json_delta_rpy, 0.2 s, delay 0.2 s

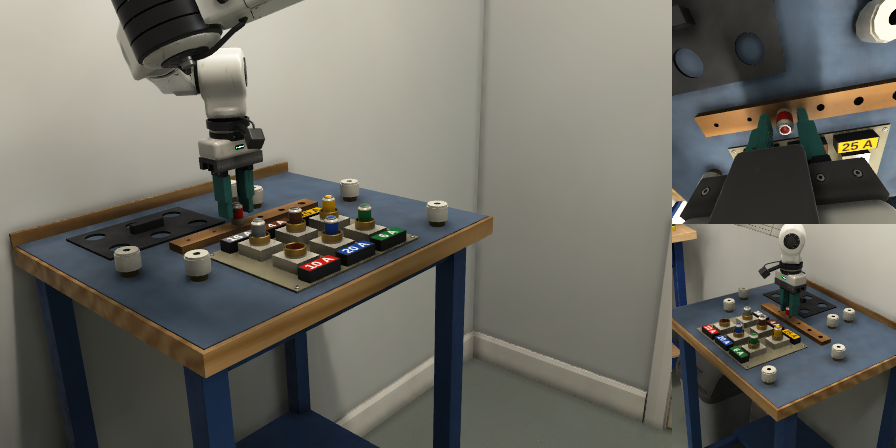R 722 -183 43, 0 0 -100, -53 -85 1, 33. Base. Camera 334 826 373, 20 -93 -32, -98 -20 -3

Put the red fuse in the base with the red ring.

{"arm": {"grip": 0.15}}
